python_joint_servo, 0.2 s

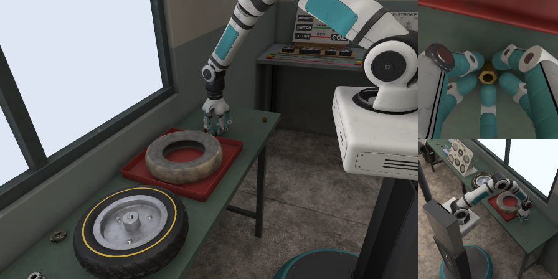R joints 27 53 91 0 35 26, 570 -262 24, 0 0 -100, 60 -80 0, 25, tips 0 -21 146, 20 -7 147, 12 17 147, -12 17 147, -20 -7 147. Torso joints 755. Base. Camera 289 758 611, 26 -82 -51, -96 -26 -6
arm.servo_j([0.474, 0.927, 1.596, -0.005, 0.617, 0.458])
arm.gripper.move(0.025)
arm.move_thumb(0.000, -0.021, 0.146)
arm.move_index(0.020, -0.007, 0.147)
arm.move_middle(0.012, 0.017, 0.147)
arm.move_ring(-0.012, 0.017, 0.147)
arm.move_little(-0.020, -0.007, 0.147)
torso.move(0.755)
base.move(0.000, 0.000, 0.000)

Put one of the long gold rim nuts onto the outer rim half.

arm.servo_j([0.474, 0.927, 1.596, -0.004, 0.617, 0.457])
arm.gripper.move(0.018)
arm.move_thumb(0.000, -0.016, 0.146)
arm.move_index(0.015, -0.005, 0.147)
arm.move_middle(0.009, 0.013, 0.147)
arm.move_ring(-0.009, 0.013, 0.147)
arm.move_little(-0.015, -0.005, 0.147)
